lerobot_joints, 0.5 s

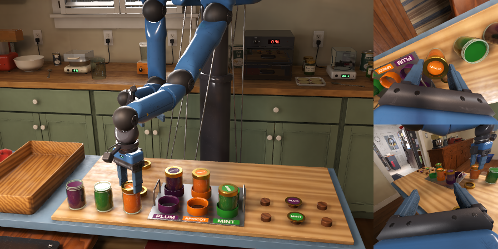R joints -28 -5 105 73 -60 107, 383 157 184, 8 98 -17, 100 -8 0, 86. L joints 19 50 41 0 -90 167, 665 423 108, 0 0 -100, 12 -99 0, 59. Torso joints 726. Base. Camera 1239 1386 731, -60 -71 -36, -76 65 -2
{"right_j1.pos": -28.3, "right_j2.pos": -5.1, "right_j3.pos": 104.8, "right_j4.pos": 72.7, "right_j5.pos": -60.1, "right_j6.pos": 107.1, "right_grip.pos": 91, "left_j1.pos": 19.5, "left_j2.pos": 50.1, "left_j3.pos": 40.6, "left_j4.pos": -0.1, "left_j5.pos": -90.5, "left_j6.pos": 167.2, "left_grip.pos": 63, "t1.pos": 725.6, "forward.pos": 0.0, "left.pos": 0.0, "turn_left.pos": 0.0}

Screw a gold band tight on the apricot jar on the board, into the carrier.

{"right_j1.pos": -28.3, "right_j2.pos": -5.0, "right_j3.pos": 104.7, "right_j4.pos": 72.7, "right_j5.pos": -60.1, "right_j6.pos": 107.1, "right_grip.pos": 91, "left_j1.pos": 19.4, "left_j2.pos": 50.5, "left_j3.pos": 39.2, "left_j4.pos": -0.3, "left_j5.pos": -89.7, "left_j6.pos": 130.9, "left_grip.pos": 53, "t1.pos": 725.5, "forward.pos": 0.0, "left.pos": 0.2, "turn_left.pos": 0.0}
